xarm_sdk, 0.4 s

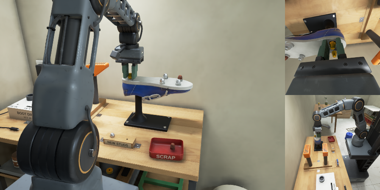R 525 83 951, -1 0 -100, -15 99 0, 23. Base. Camera -197 -277 1203, 85 36 -39, 39 -92 -1
arm.set_servo_cartesian([524.6, 82.5, 951.2, 179.9, -0.3, -171.5])
arm.set_gripper_position(204)
base.move(0.0, 0.0, 0.0)

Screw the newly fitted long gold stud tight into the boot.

arm.set_servo_cartesian([524.7, 82.6, 951.1, 179.5, -0.5, -116.8])
